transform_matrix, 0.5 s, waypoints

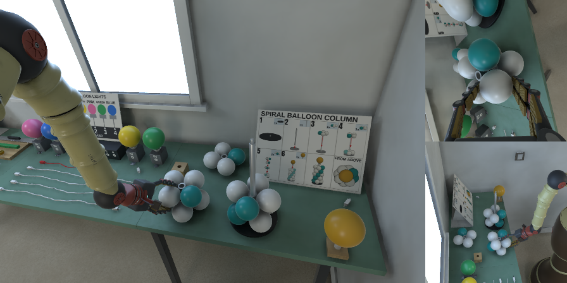R 525 254 113, 66 10 -74, -73 -12 -67, 78. Camera 192 -329 822, 57 56 -60, 63 -77 -10
matrix: 0.154 -0.734 0.661 0.525 -0.988 -0.116 0.102 0.254 0.002 -0.669 -0.744 0.113; gripper: 0.078

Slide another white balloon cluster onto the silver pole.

matrix: 0.092 -0.735 0.671 0.557 -0.976 0.068 0.208 0.217 -0.198 -0.674 -0.711 0.303; gripper: 0.070
